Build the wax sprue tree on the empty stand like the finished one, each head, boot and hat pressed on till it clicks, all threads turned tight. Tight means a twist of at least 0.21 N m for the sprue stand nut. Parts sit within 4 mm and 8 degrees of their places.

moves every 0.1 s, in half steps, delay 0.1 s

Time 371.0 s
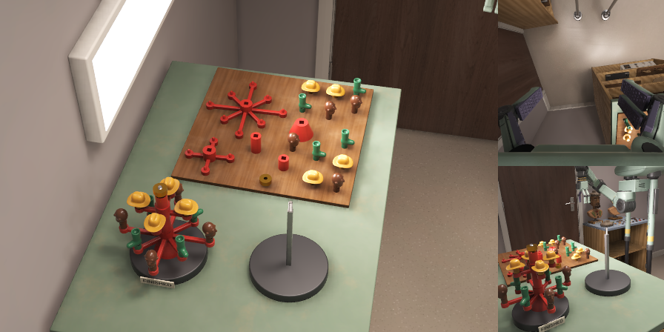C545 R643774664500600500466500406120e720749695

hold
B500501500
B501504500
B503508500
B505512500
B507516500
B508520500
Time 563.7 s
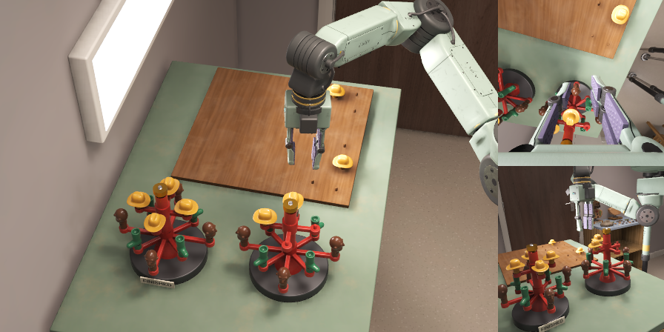C545 R524781543497600499599503510034e589749602

R530520621502450498500e580526545
R530522621502448498500e589510535
R530522617502448498500e591498525
R530524617502446498500e581506521
R530526619502446500500e577510517
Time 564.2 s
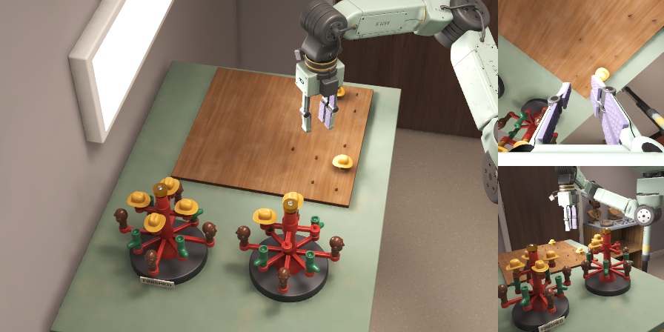C545 R532787575499600498584502554034e611753611

R529528623502446500500e572510513
R530526617502448500500e564500504
R532528619502448498500e554510506
R530530619504450500500e548510504
R528532617502454500500e540508501
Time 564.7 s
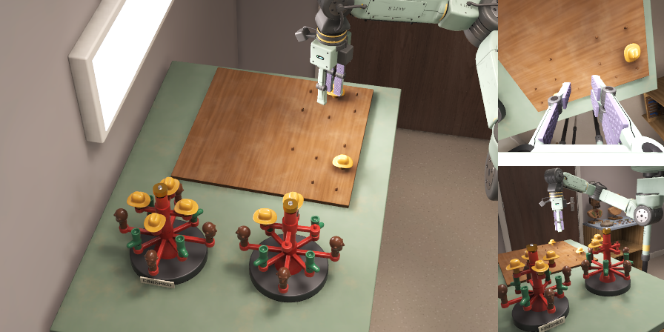C545 R540795607500600499550501587034e628756613

R528534613502460500500
R528538609502464500500
R523540593502472500500
R516538567502484500500
R509528538502492500500
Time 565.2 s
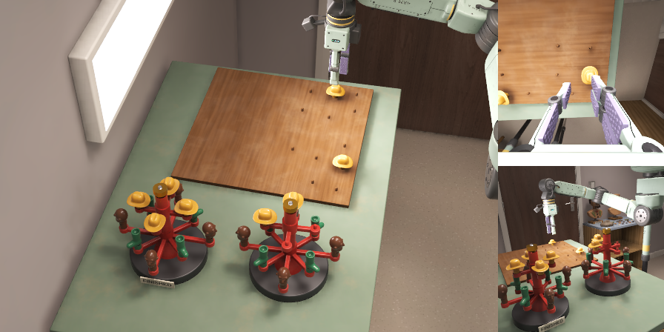C545 R547804633500600499524501597034e633763615

R501512514
R500502504502498500500
hold
R498500498
hold
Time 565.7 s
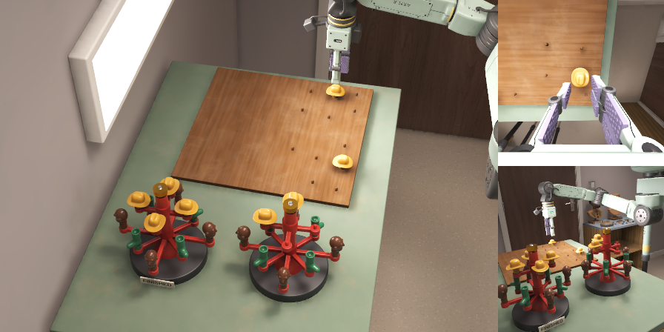C545 R547806635500600500523500597034e633763615

hold
R498500498
hold
hold
hold
R500522500500502500500
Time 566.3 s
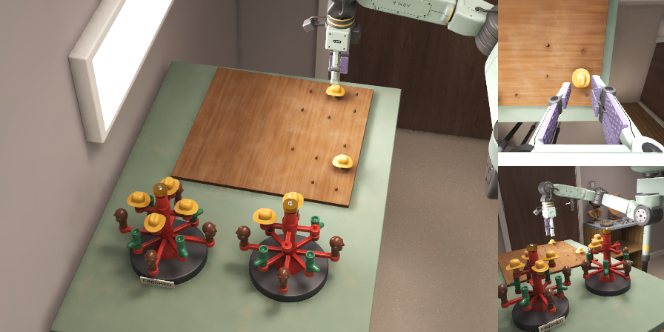C545 R547806634500600500523500597034e633763615

R500542500
R500550500500502500500
R500538500
R500522498
R500508500
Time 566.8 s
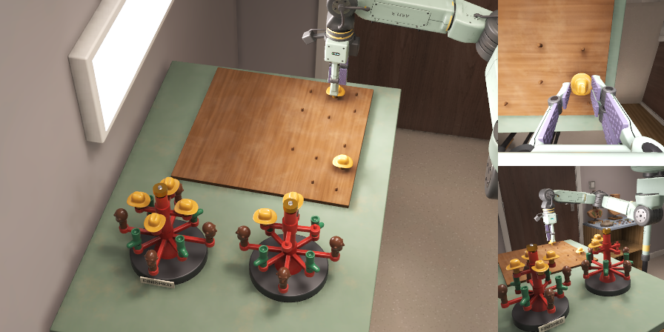C545 R547816634500600500524500597034e634768616

hold
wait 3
R502500502
hold
R502500502
hold
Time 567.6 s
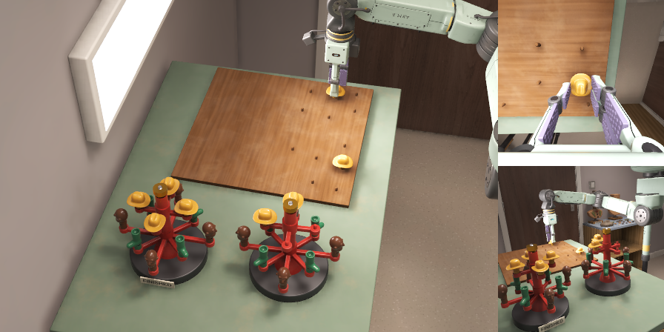C545 R547816634500600500524500597034e634768616

hold
hold
R500500500500500500465
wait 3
R500500500
hold
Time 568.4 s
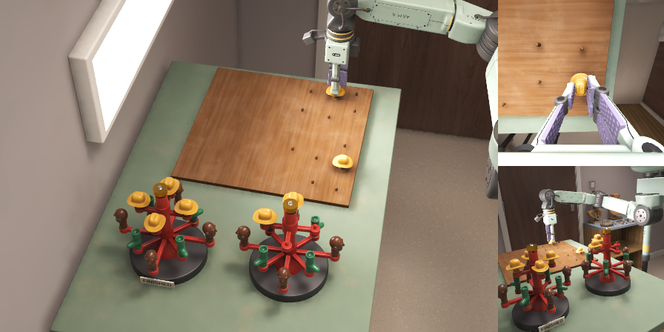C545 R547816634500600500524500597019e634768616

hold
hold
R500488500
R500466500
R499448482
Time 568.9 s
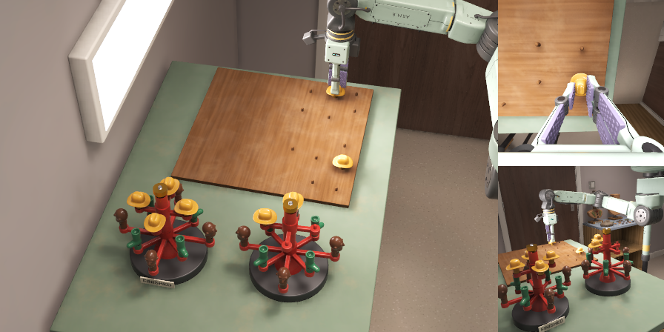C545 R547814634500600500524500597018e634767615

R498444450
R497450416500498500500
R496454394
R497458378498498500500
R495460374498498500500
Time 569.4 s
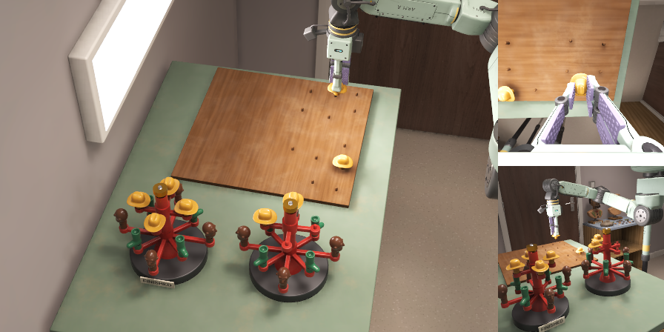C545 R546800616500600501523499597018e635758613

R493464374498498500500
R491466372498496500500
R491468370
R491468370498496498500
R489470371
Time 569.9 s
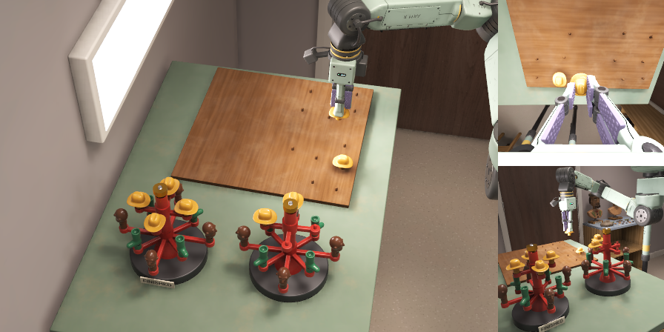C545 R545791582500600501521499598018e627748610

R487470371498498500500
R485472367498496500500e421478483
R485472367e407490483
R483474369498496500500e395498476
R481474373e391494466
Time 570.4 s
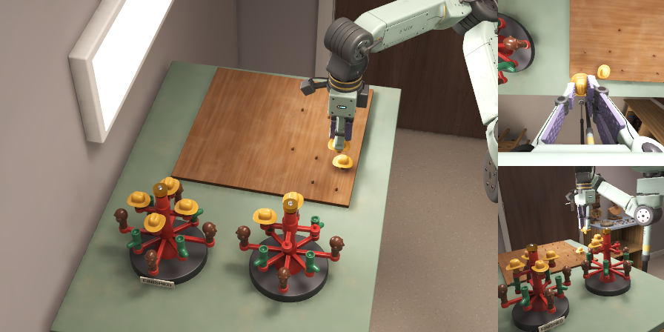C545 R541784548500600501518499598018e605742604

R477476373498498500500e384500456
R473478371498498500500e384492440
R469482373e385500430
R462482381498498500500e399492422
R460488398e417496427
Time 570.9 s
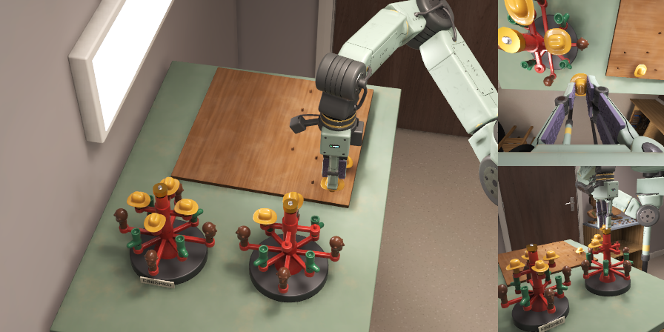C545 R534778515501600501516499599018e575740587

R461496428e434510444
R469500459e453520466
R485502485e478514487
R496500498500500502500
hold
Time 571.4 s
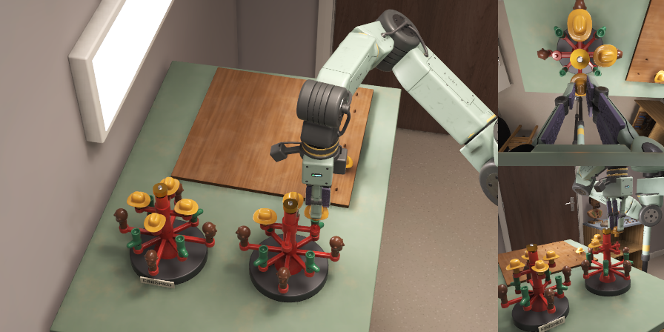C545 R527777501501600500515500599018e565742579

hold
R500512500496504500500
R500522500494506500500
R500522500
R498516500498502500500
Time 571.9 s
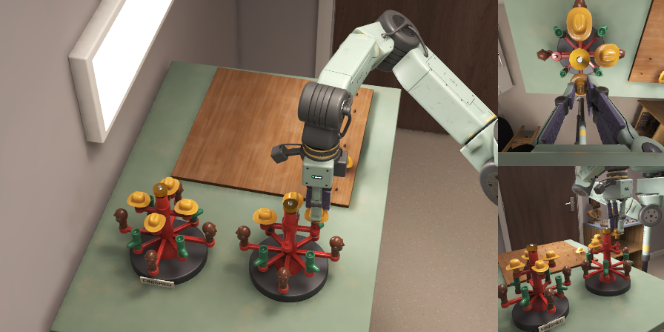C545 R527780501500600498518502598018e565744580

R498512500
R500510500
hold
R500502500
hold
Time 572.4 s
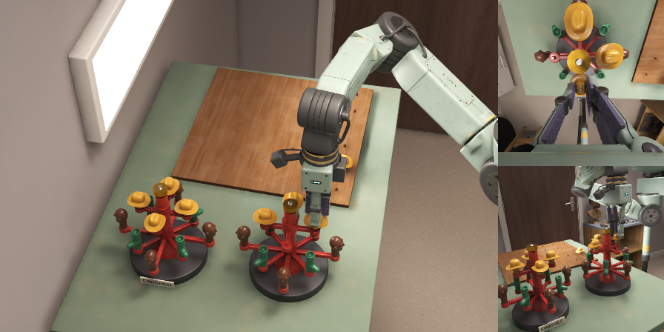C545 R527782501500600497518503598018e565745581

hold
R500508500
R500516500
R500522500
R500524500
R500526500
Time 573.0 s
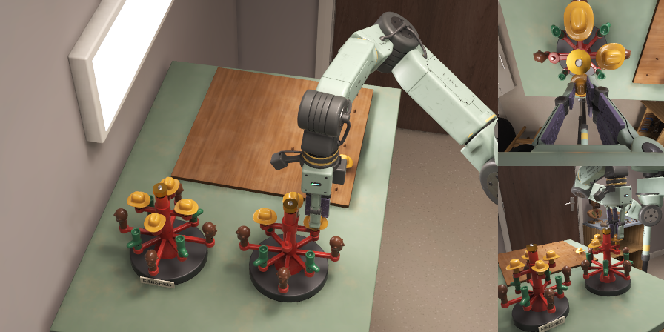C545 R527783501500600497518503598018e565745581

R500524500
R500510502
R500496502
R500494500
hold
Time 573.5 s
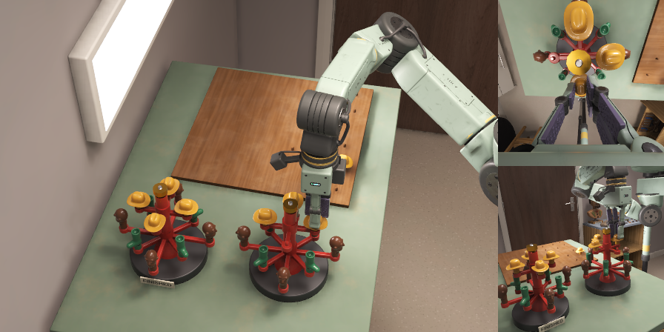C545 R527783501500600497518503598018e565745581

hold
R500494500500500500516
hold
hold
hold
hold
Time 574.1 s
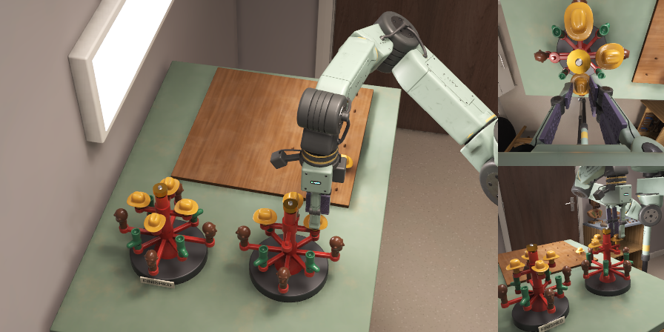C545 R527782501500600497518503598035e565745581

hold
R502488504
R502468508
R507458528
R518466561
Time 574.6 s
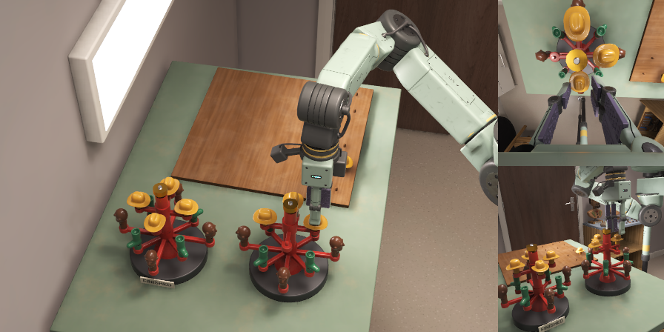C545 R528777503500600497518503598034e567743582

R525486587502502500500e548516558
R526506597
R526522597502502500500
R526530599
R527534595502502500500e584518557
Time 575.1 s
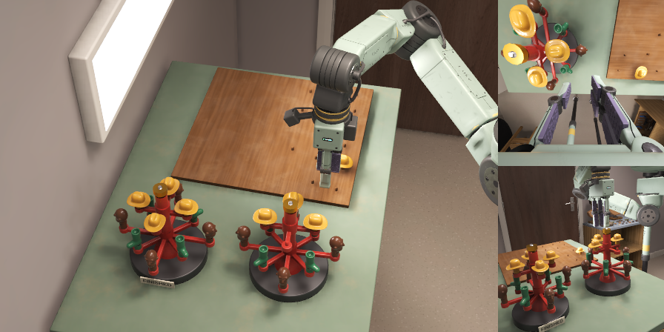C545 R534779528499600498520502598034e583750599

R527538593502504498500e588514551
R527540591e590510543
R525544591502502500500e591512537
R525546593502502500500e589520533
R525548589502502500500e589510523
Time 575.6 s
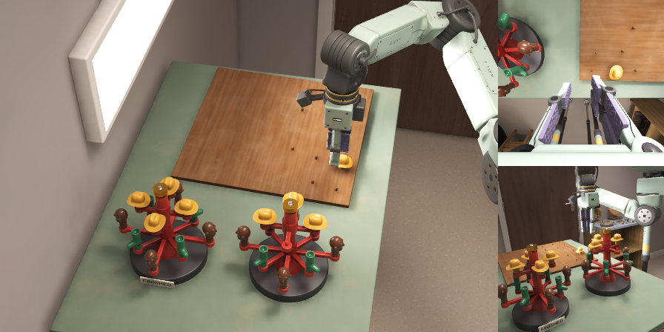C545 R541790552500600499522501598034e607754610

R523552585502502500500e583514519
R523554583
R519554569502502500500e556530512
R514548549e548506504
R509534528e532490497
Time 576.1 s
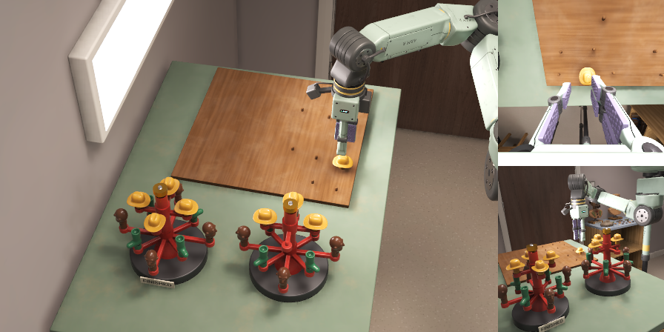C545 R547804572500600500523500597034e625759614

R504514512e514490497
hold
hold
hold
R500522498500502500500
R500544498
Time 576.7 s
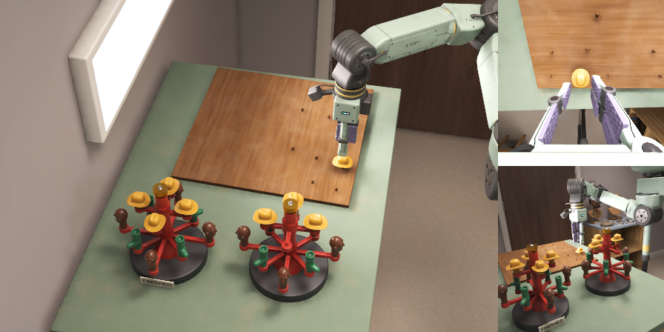C545 R547806573499600500524500597034e627759614

R498550500
R500538500500502500500
R500522498
R500508500500500500500
hold
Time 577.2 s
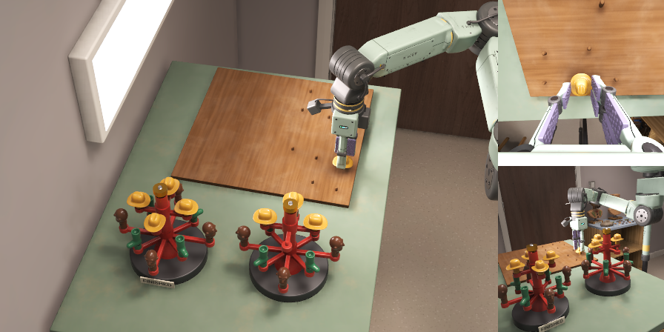C545 R547816573500600500525500597034e627762615

hold
R500500500500500500465
hold
hold
hold
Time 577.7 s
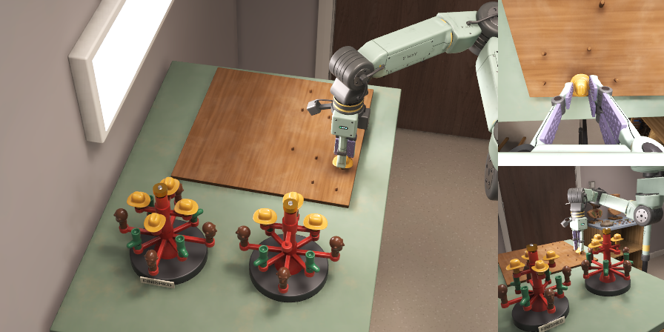C545 R547816573500600500525500597020e627762615

hold
hold
hold
hold
R500498500
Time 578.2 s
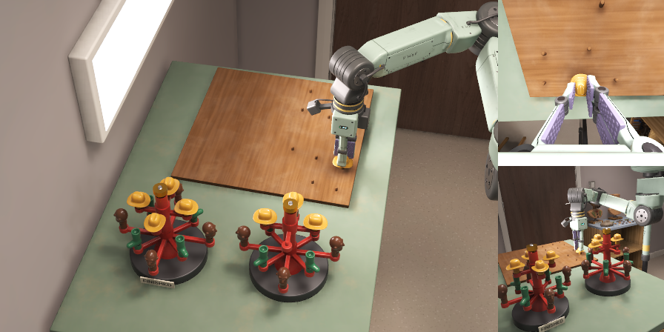C545 R547816573500600500525500597018e627762615

R500478500
R500452500
R498430494500498500500
R497418484500494500500
R492412456500484500500
